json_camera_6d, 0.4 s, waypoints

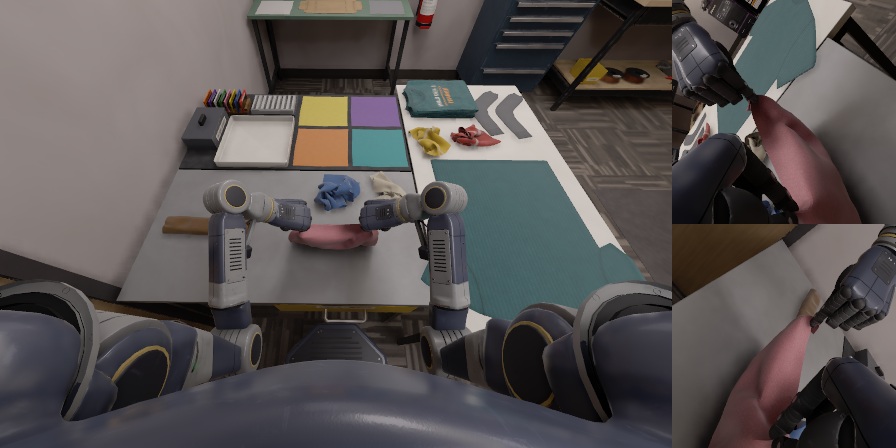R 97 14 651, 0 24 97, -100 0 0, 0, tips 10 41 124, 17 50 125, 6 45 62, -10 43 56, -22 42 51. L -100 14 650, 0 24 97, -100 0 0, 0, tips 12 -41 124, 17 -50 125, 6 -45 63, -10 -43 56, -22 -42 51. Base. Head 0 60. Camera 1530, 0 -50 -87
{"right": {"position": [0.097, 0.014, 0.651], "rotation": [-0.003, 0.972, -0.235, -1.000, -0.004, -0.002], "gripper": 0.000, "thumb": [0.010, 0.041, 0.124], "index": [0.017, 0.050, 0.125], "middle": [0.006, 0.045, 0.062], "ring": [-0.010, 0.043, 0.056], "little": [-0.022, 0.042, 0.051]}, "left": {"position": [-0.100, 0.014, 0.650], "rotation": [-0.002, 0.972, -0.236, -1.000, -0.001, 0.002], "gripper": 0.000, "thumb": [0.012, -0.041, 0.124], "index": [0.017, -0.050, 0.125], "middle": [0.006, -0.045, 0.063], "ring": [-0.010, -0.043, 0.056], "little": [-0.022, -0.042, 0.051]}, "base": [0.000, 0.000, 0.000], "head": [0.002, 1.048]}

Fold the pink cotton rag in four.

{"right": {"position": [0.097, 0.058, 0.650], "rotation": [-0.004, 0.974, -0.225, -1.000, -0.004, 0.000], "gripper": 0.000, "thumb": [0.020, 0.076, 0.104], "index": [0.025, 0.014, 0.102], "middle": [0.006, 0.044, 0.063], "ring": [-0.010, 0.043, 0.056], "little": [-0.021, 0.041, 0.052]}, "left": {"position": [-0.100, 0.057, 0.650], "rotation": [-0.001, 0.975, -0.222, -1.000, 0.000, 0.003], "gripper": 0.000, "thumb": [0.020, -0.077, 0.104], "index": [0.025, -0.013, 0.102], "middle": [0.006, -0.044, 0.063], "ring": [-0.011, -0.043, 0.056], "little": [-0.021, -0.042, 0.051]}, "base": [0.000, 0.001, 0.000], "head": [0.004, 1.047]}
